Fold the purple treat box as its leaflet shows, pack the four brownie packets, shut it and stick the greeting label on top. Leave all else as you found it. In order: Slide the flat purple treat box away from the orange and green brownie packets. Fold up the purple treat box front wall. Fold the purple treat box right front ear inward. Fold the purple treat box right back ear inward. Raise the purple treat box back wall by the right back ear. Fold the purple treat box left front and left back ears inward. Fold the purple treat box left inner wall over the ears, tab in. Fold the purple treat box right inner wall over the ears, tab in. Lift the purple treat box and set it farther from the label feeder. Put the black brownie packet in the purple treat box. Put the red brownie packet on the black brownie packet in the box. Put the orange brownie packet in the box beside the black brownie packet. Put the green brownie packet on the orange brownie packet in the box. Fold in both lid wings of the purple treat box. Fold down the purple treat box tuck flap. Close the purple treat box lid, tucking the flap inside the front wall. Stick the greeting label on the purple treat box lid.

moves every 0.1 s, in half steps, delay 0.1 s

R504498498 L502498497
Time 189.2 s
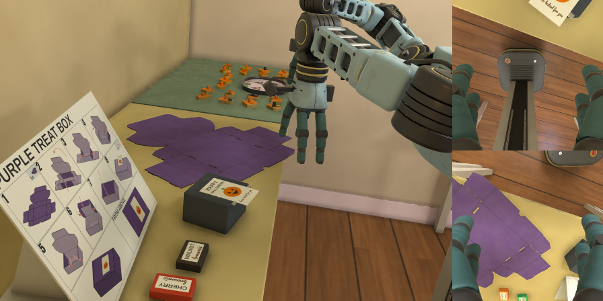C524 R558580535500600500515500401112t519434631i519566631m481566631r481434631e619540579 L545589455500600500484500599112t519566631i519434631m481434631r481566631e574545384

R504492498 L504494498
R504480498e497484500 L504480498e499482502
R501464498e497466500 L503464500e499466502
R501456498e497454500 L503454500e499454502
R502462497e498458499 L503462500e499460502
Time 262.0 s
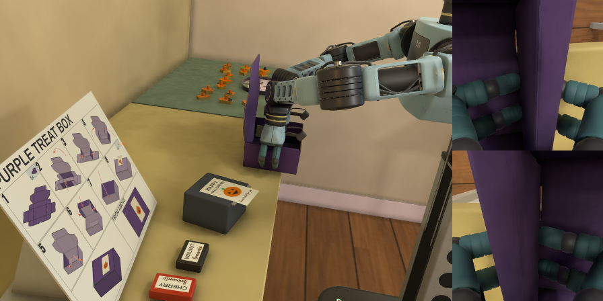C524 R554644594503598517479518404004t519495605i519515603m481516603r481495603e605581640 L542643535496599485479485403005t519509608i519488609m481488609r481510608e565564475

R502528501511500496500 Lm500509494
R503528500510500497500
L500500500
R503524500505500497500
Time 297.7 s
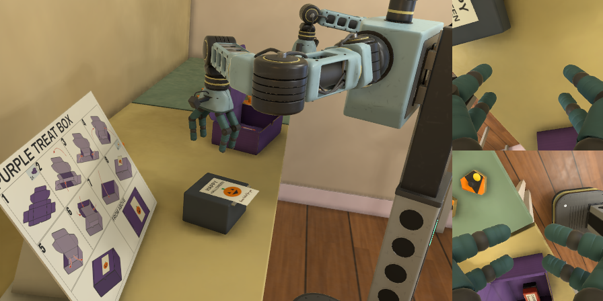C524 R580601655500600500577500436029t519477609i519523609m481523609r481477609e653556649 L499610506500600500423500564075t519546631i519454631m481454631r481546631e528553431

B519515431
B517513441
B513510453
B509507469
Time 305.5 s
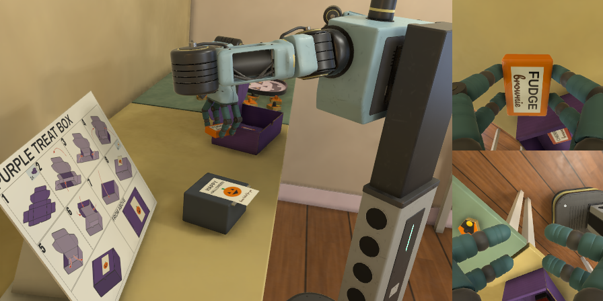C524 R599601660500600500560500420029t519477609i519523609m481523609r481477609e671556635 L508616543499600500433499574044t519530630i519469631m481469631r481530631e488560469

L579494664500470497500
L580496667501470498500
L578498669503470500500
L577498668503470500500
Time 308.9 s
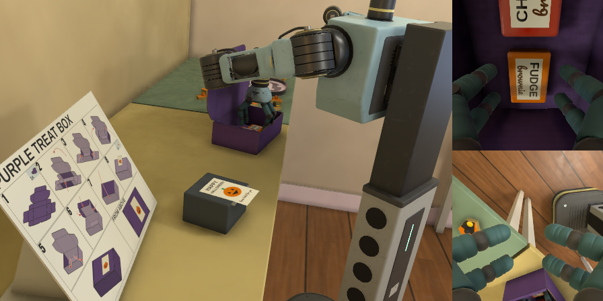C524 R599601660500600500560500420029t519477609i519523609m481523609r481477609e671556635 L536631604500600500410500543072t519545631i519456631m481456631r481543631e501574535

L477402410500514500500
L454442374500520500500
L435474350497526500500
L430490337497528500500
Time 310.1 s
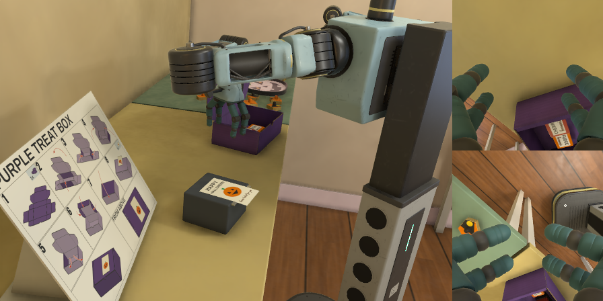C524 R599601660500600500560500420029t519477609i519523609m481523609r481477609e671556635 L507616541500600501433499574082t519549631i519451631m481451631r481549631e488560470

L336512450497528500500
L329512462497528500500
L326512465499530502500
L326512465500530503500
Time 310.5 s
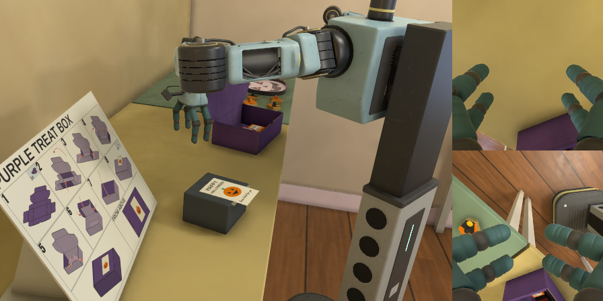C524 R599601660500600500560500420029t519477609i519523609m481523609r481477609e671556635 L482618533501600500446501584082t519549631i519451631m481451631r481549631e493555458

L328510463500530503500
L326510465500530503500
L326510465500530503500e472514555
L325512467500530503500e470514568
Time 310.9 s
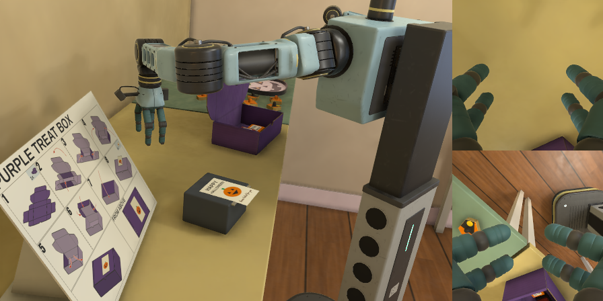C524 R599601660500600500560500420029t519477609i519523609m481523609r481477609e671556635 L454620528502600500460500592082t519549631i519451631m481451631r481549631e492556461

L325512467499528504500
L337512468499528504500
L382506476499520504500
hold
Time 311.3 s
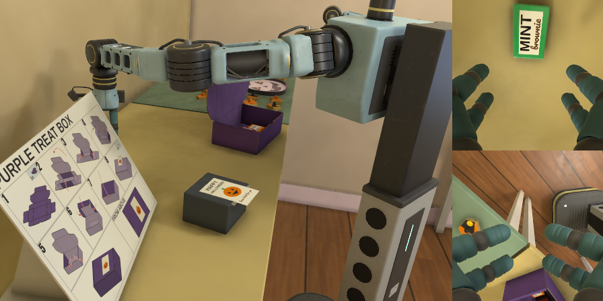C524 R599601660500600500560500420029t519477609i519523609m481523609r481477609e671556635 L427622523502600500475500597082t519549631i519451631m481451631r481549631e487559473

hold
hold
hold
L500500500
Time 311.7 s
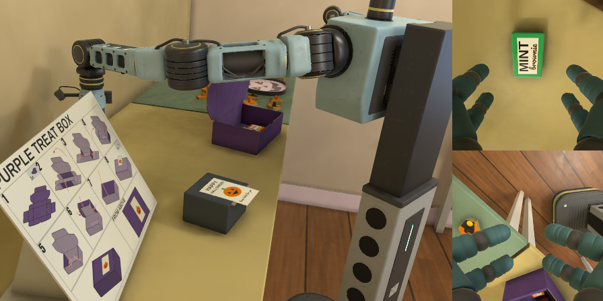C524 R599601660500600500560500420029t519477609i519523609m481523609r481477609e671556635 L422622522501600500478500598082t519549631i519451631m481451631r481549631e485560480

hold
hold
hold
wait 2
L504498498
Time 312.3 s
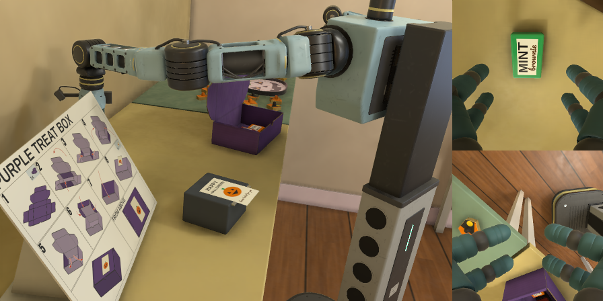C524 R599601660500600500560500420029t519477609i519523609m481523609r481477609e671556635 L422622522500600500478500598082t519549631i519451631m481451631r481549631e485560480

hold
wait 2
L503526500t500494500i500505500m500505500r500495500
L501554498500498500500
L500574497t500494500i500505500m500505500r500495500
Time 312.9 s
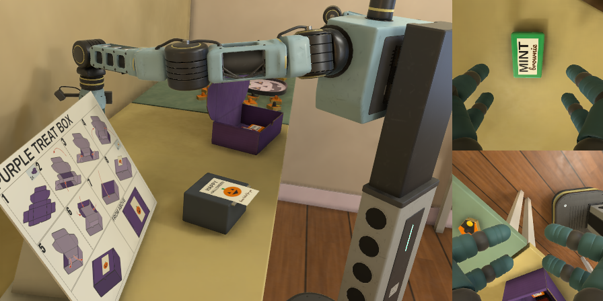C524 R599601660500600500560500420029t519477609i519523609m481523609r481477609e671556635 L422623522500600500478500598080t519548631i519452631m481452631r481549631e485560479

L500576497500496500500t500499500i500501500m500501500r500499500
L500566497t500495500i500506500m500507500r500494500
L501554498t500499500i500503500m500503500r500497500
L501534498t500496500i500506500m500506500r500495500
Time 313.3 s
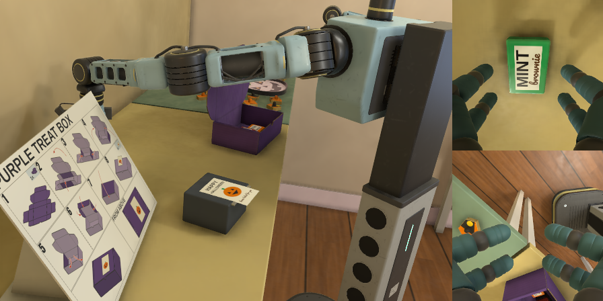C524 R599601660500600500560500420029t519477609i519523609m481523609r481477609e671556635 L421634522501600500477500597070t519542631i519456631m481456631r481544631e485564482

Lt500501500i500500499m500499500r500499500
Li500499500m500499500
L503500500r500501500
hold
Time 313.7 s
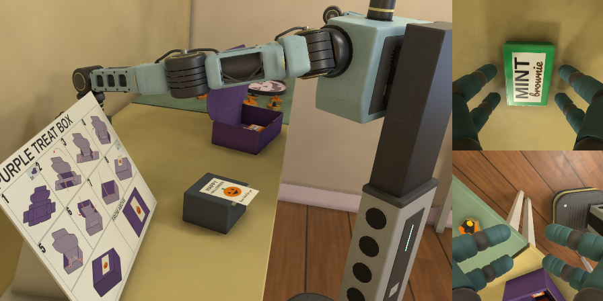C524 R599601660500600500560500420029t519477609i519523609m481523609r481477609e671556635 L421639522500600500476500597067t519541631i519458631m481459631r481541631e485566484

hold
L501500498t500495500i500505500m500505500r500495500
hold
L503502500t500495500i500505500m500505500
L503502500t500495500i500505500m500505500r500495500
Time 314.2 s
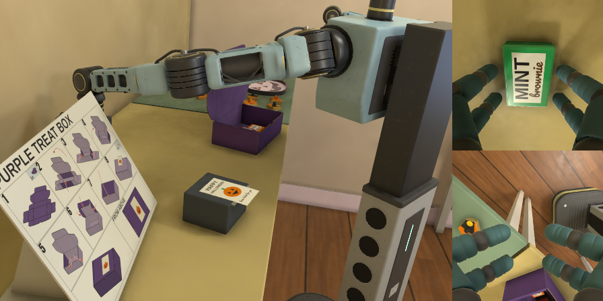C524 R599601660500600500560500420029t519477609i519523609m481523609r481477609e671556635 L421639522500600500476500597060t519537631i519462631m481462631r481538631e485566484

Lt500495500i500505500m500505500r500495500
L501502498t500495500i500505500m500505500r500495500
Lt500495500i500505500m500505500r500495500
Lt500495500i500505500m500505500r500495500
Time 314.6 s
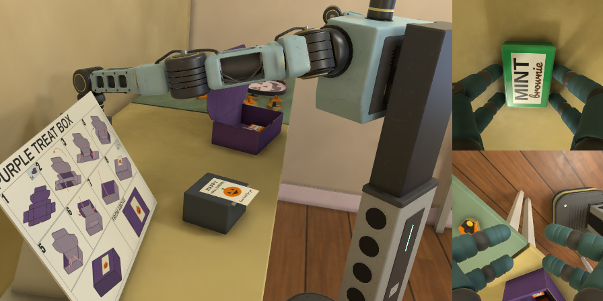C524 R599601660500600500560500420029t519477609i519523609m481523609r481477609e671556635 L421640522500600500476500597049t519532631i519467631m481467631r481533631e485566484

Lt500501500i500505500m500501500r500495500
Lt500498500i500503500m500503500r500497500
Lt500495499i500508499m500509499r500492499
Lt500490498i500513497m500514497r500487497
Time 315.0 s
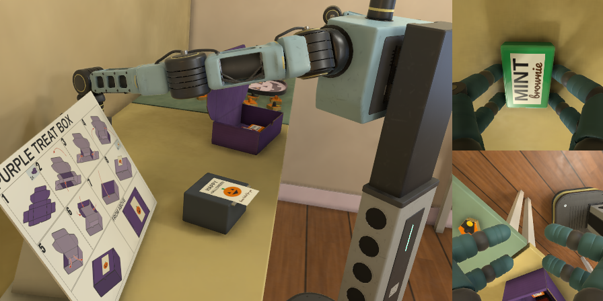C524 R599601660500600500560500420029t519477609i519523609m481523609r481477609e671556635 L421640522500600500476500597047t519531631i519468631m481468631r481531631e485566484

L503496500i500514497m500514497r500486497
L504490498
L513468500
L526434503502496501500
L561420510502490501500
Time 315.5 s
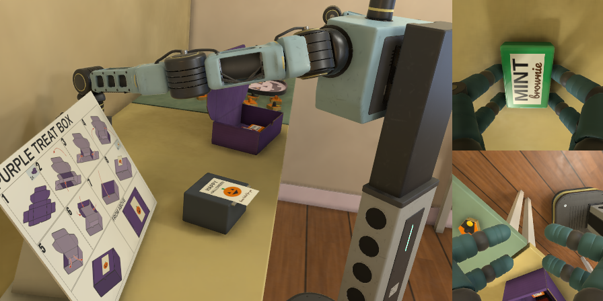C524 R599601660500600500560500420029t519477609i519523609m481523609r481477609e671556635 L422639522500600500476500597044t519530631i519469631m481469631r481530631e485566483

L608430519500482500500
L651448525500476500500
L676464529500472497500
L685470531500470497500
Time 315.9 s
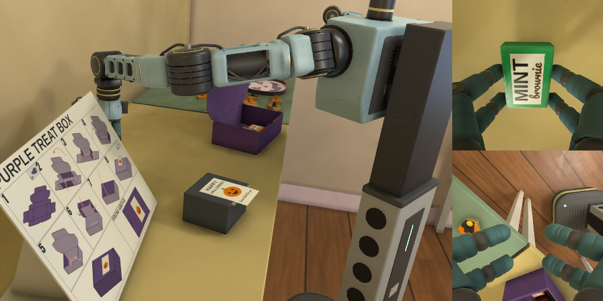C524 R599601660500600500560500420029t519477609i519523609m481523609r481477609e671556635 L434628525499600500469500595044t519530631i519469631m481469631r481530631e488560470

L687472531500470497500
L688472533500470497500
L689472532501470496500
L687472531501470496500
